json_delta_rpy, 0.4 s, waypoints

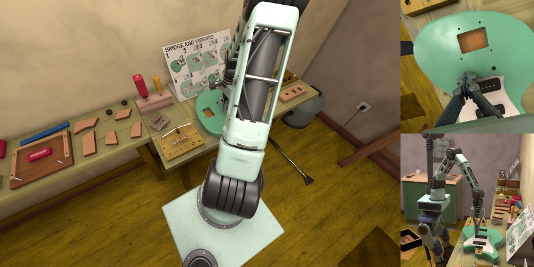R 415 -291 45, 1 -1 -100, 100 0 1, 0. Base. Camera -20 102 668, 48 -27 -83, -49 -87 0

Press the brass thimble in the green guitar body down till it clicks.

{"arm": {"position": {"x": -0.2, "y": 0.0, "z": -22.7}, "rotation": {"roll": 0.2, "pitch": 0.3, "yaw": 0.0}}}
